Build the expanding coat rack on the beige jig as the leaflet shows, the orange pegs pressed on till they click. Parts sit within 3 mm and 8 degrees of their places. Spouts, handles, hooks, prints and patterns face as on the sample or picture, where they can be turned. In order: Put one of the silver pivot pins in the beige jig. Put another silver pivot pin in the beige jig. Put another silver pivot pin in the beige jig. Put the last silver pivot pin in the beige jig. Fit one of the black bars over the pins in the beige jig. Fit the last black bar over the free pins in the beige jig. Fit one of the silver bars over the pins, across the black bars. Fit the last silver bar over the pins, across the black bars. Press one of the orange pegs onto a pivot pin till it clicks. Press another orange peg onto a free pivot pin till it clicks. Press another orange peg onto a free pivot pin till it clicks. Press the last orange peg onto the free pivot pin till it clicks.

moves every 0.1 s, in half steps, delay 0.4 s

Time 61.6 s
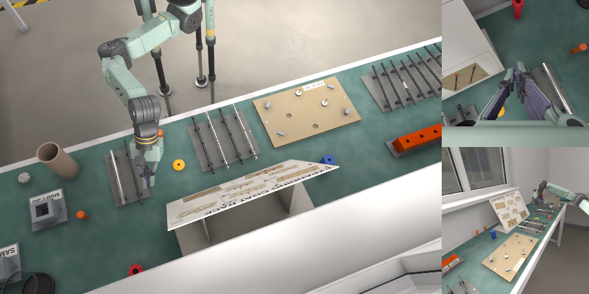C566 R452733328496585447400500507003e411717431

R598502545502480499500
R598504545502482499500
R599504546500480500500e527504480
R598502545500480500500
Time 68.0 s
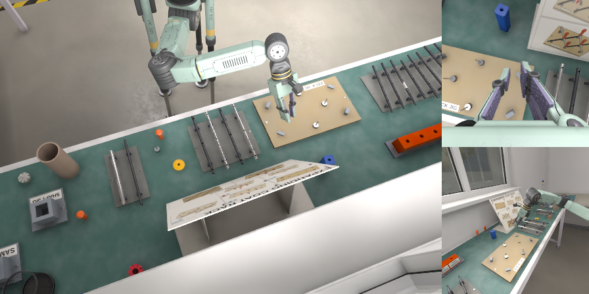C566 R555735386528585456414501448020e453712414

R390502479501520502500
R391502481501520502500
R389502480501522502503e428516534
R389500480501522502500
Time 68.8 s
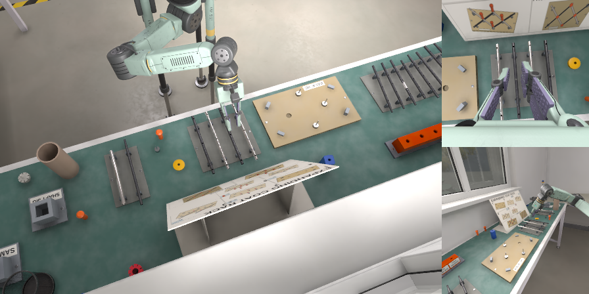C566 R507735378512586451402501478022e418717427

R389500480501522502500
R390502482503522500500
R390506482503522500500
R394508481501520502500
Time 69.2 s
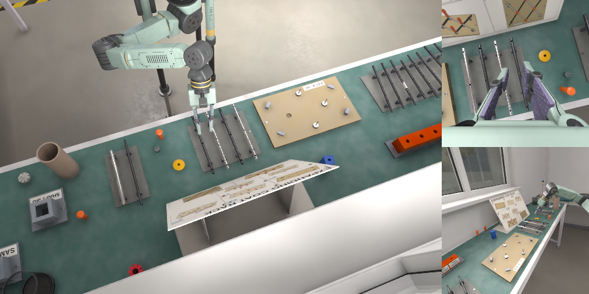C566 R483735374504587450400500493026e404715439

R397516482500518500500
R406524485500514500500
R437532489
R471534494500504503500
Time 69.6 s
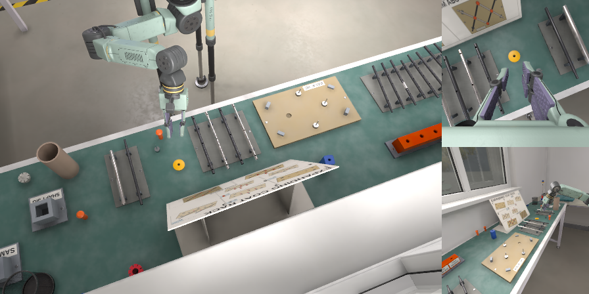C566 R459736370496587452400500509026e394718449

R493528498
R500522500500500500500
R500512500
hold
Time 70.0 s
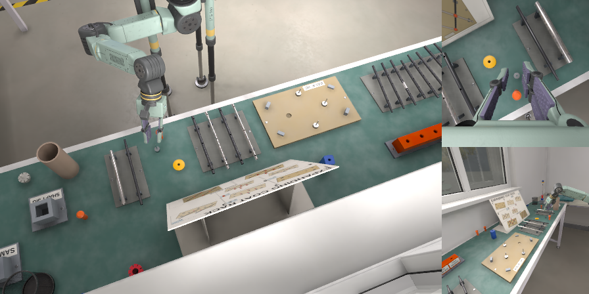C566 R445743367493587452401500516026e389723455

hold
R500522500500500500495
R500544500500500500491
R500552500
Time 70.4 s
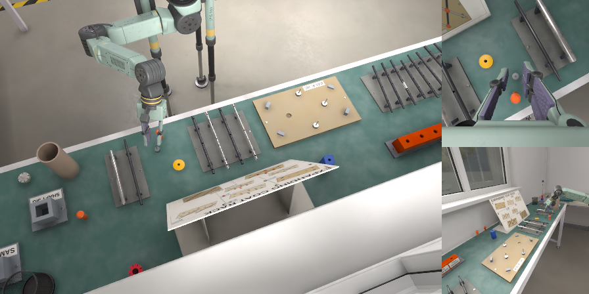C566 R445746367493587452401500515026e388724456

R500548500e495530504
R501538502e495528504
R501526502
R500514500
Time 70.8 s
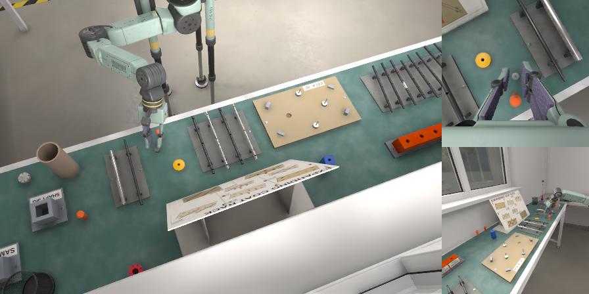C566 R445753367493587452401500516017e388728456

hold
hold
R500498500500500500482
hold
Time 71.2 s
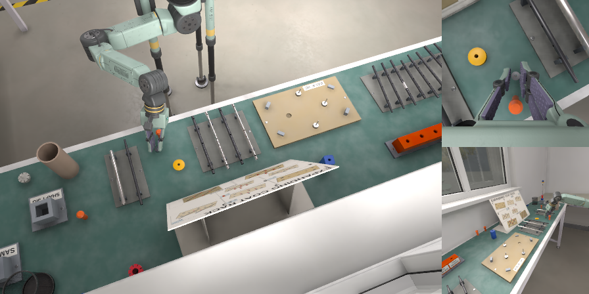C566 R445759367493587452401500515017e387732457

R500500500
hold
hold
hold
hold
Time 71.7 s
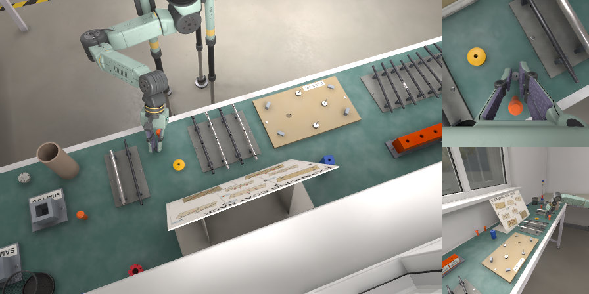C566 R445759367493587452401500515006e387732457

hold
hold
hold
R501478502
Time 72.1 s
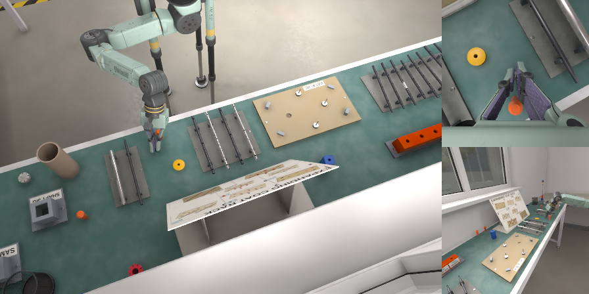C566 R445759367493587452401500515003e387732457

R506452501500498500500
R522430506500488500500
R541420512500478500500
R566430518500474500500
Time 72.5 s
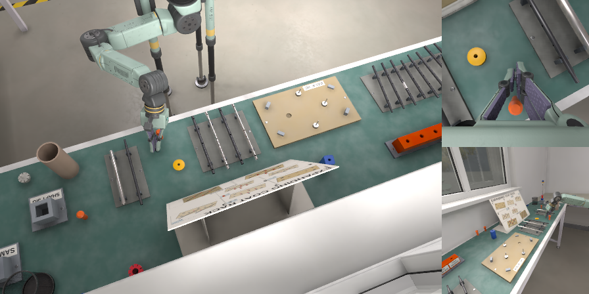C566 R445759367493587452401500515003e387731457

R585446524500472500500
R596464529500474500500
R600476531500474500500
R601488529500476500500
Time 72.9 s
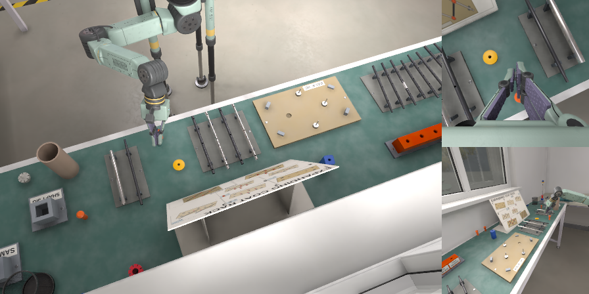C566 R451744369498587451400500505003e390723453

R601494529500478500500e538494454
R607496530500478500500e543494451
R605500531502478499500e550486453
R601500529502478499500e546486458
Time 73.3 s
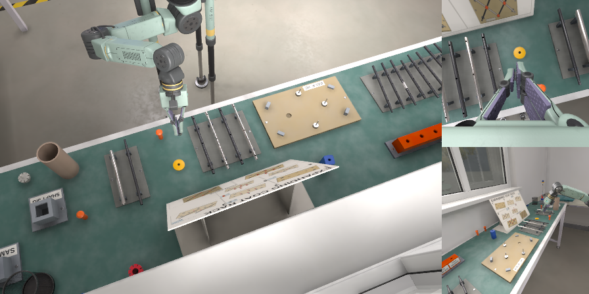C566 R472736375507587452401500485003e397718445

R604500530499478498500e555486457
R604500530499478498500e559488456
R603500531500478500500
R604500533502478499500
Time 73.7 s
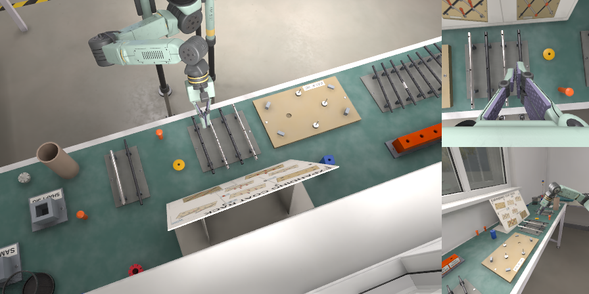C566 R495736382515588454405500469003e407715435

R601500532500480497500
R601500529499480498500
R604500530500478500500
R605502531500476500500
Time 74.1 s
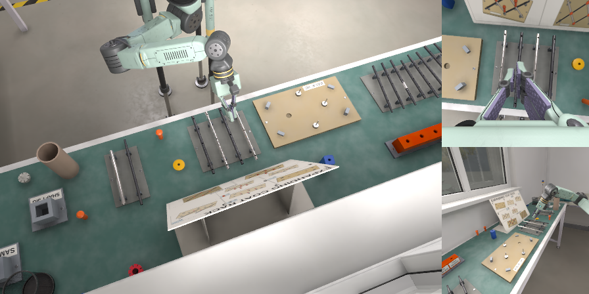C566 R517736389522587457411499454003e421712426

R601508532499476498500
R603514531499476498500e579508476
R599522529499478498500e579512479
R585538524499486498500e567516483
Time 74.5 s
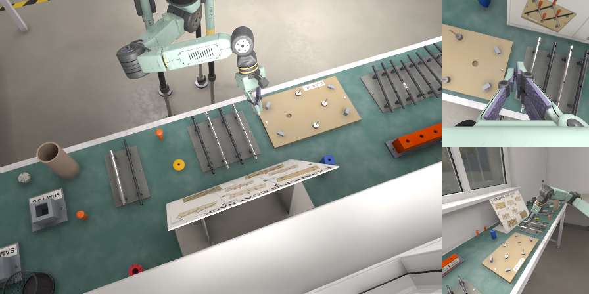C566 R540736395528588461420500441003e438709419

R567550520
R540552513502498499500
R514542505
R500530500
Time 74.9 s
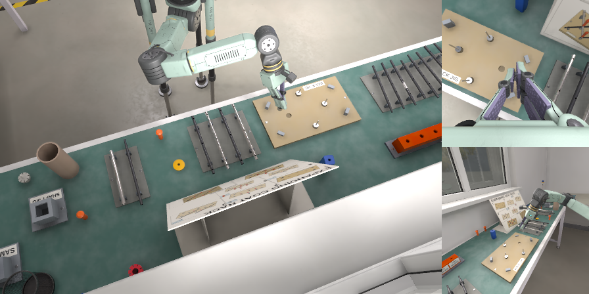C566 R561740402535587466430499428003e455710415

R499520498
R500510500
hold
hold
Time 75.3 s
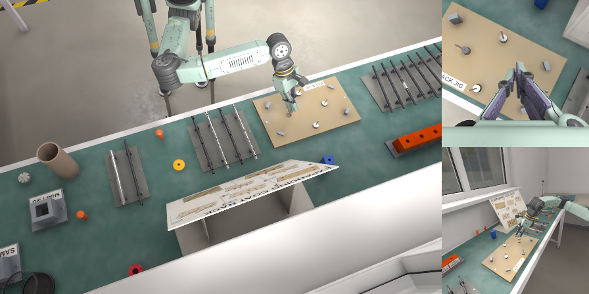C566 R569750404535587467432500427003e459714413

R500514500
R500528500
R499530498
R499522498
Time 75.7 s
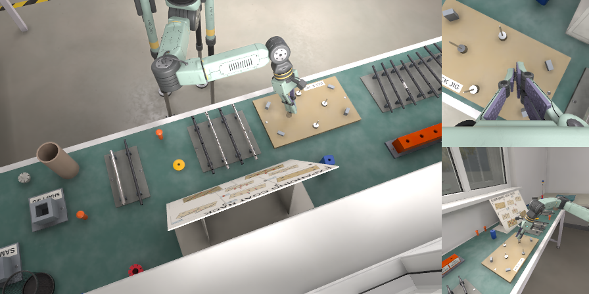C566 R569752404536587467431500427003e459715413

hold
R500504500
hold
hold
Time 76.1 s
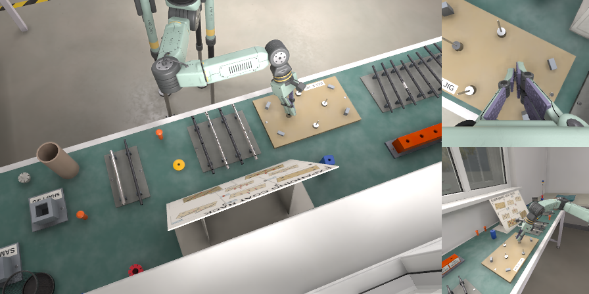C566 R569757404535587467431500427003e458717412

R500502500500500500510
R500502500500500500508
hold
hold
hold
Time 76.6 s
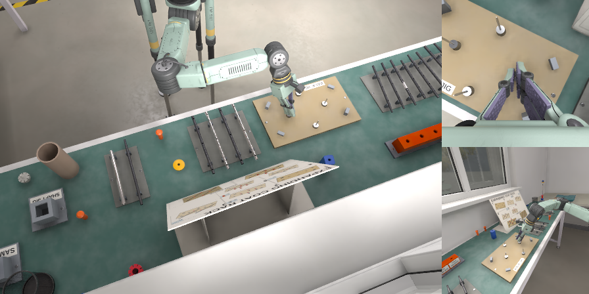C566 R569758404536587467431500427003e458718412

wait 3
R500476500500500500503
R497450500500500500505
R480430493500506500500
R457424482500512500503
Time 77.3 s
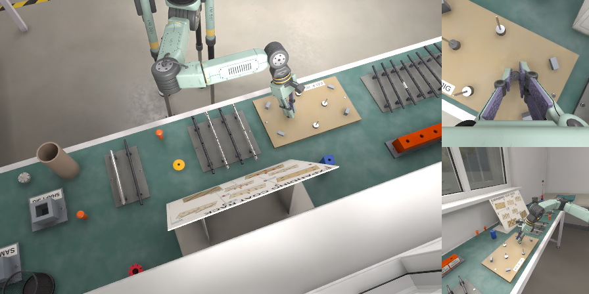C566 R569758404536587467431500427014e458718412

R431438474500516500500
R409456468498518501500
R398474463498520501500
R397486462500518500503e418510521
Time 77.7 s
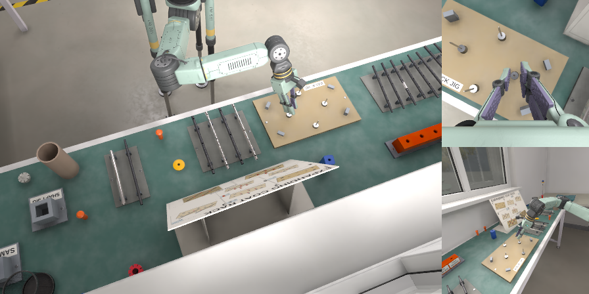C566 R566746403535587466429500429020e455711414

R397494462500516500500
R397498462500516500500
R394498461500516500500
R394500461500516500503
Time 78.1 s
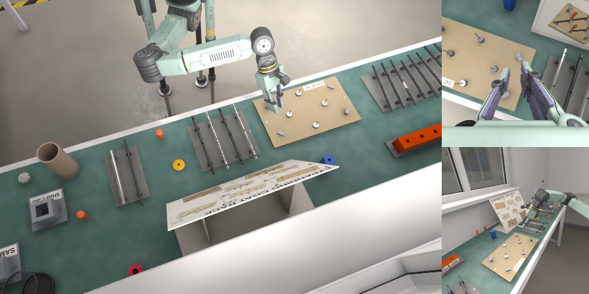C566 R546738396530587461420500439022e438710419

R398500463500516500500
R398502463498516501500
R397506462498516501500
R397510462500518500504e444528539
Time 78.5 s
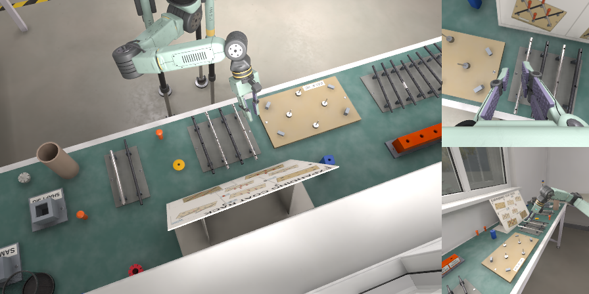C566 R523737388526587457414500449025e421713426

R404516464501514502500
R415524469501510502500
R443530480
R474534492
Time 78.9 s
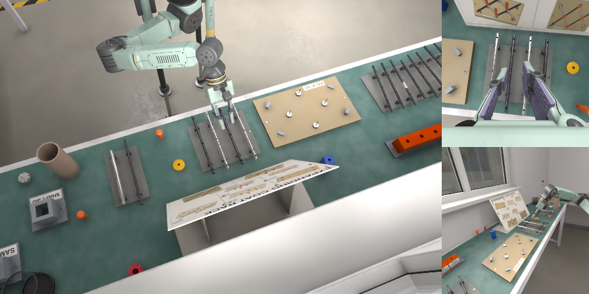C566 R501738380521586454408500460028e407718435

R492530496
R499520498
hold
R501504502
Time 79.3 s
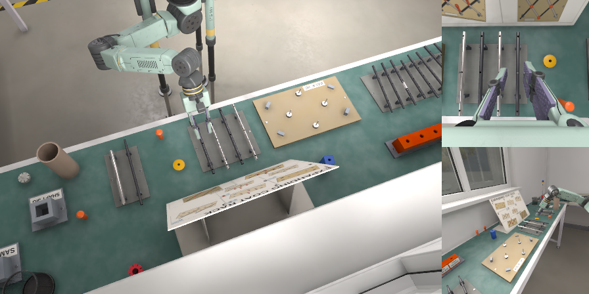C566 R486743374518587453406501465031e399724441

hold
hold
R502520499500502500493
R503540500497502500491
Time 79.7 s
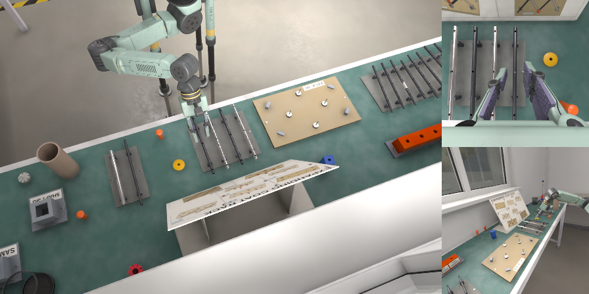C566 R485747374517587453406500466031e399726441

R503546500
R500542500
R500534500
R500524500
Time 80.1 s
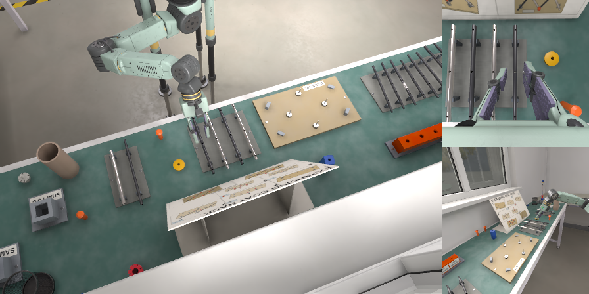C566 R485751374517586453406500466027e398728441

R500512500
hold
hold
R500500500500500500478
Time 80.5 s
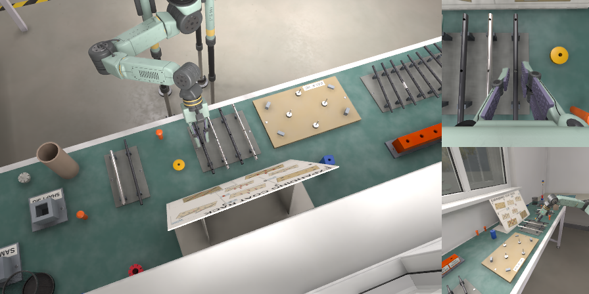C566 R486759374517586452406500466022e397732442

hold
hold
hold
hold
hold
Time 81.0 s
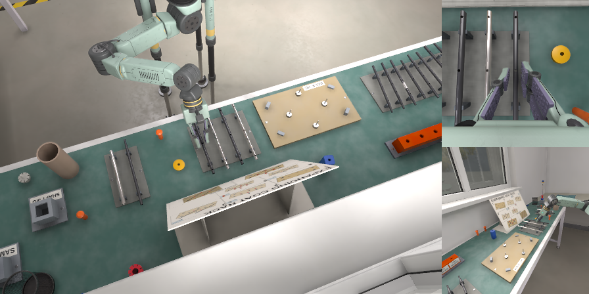C566 R485759374517586452406500466017e397732442

hold
hold
hold
hold
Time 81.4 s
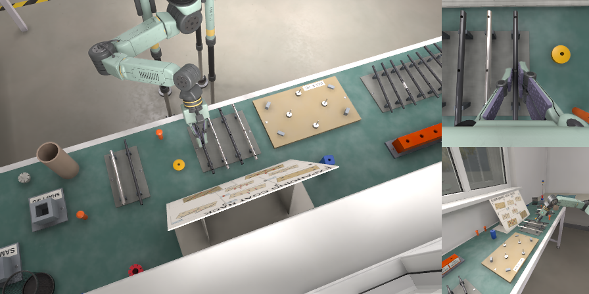C566 R485759374517586452406500466010e397732442

R500474500
R504448502500504500500
R523428511501514502500
R546420518500524500500
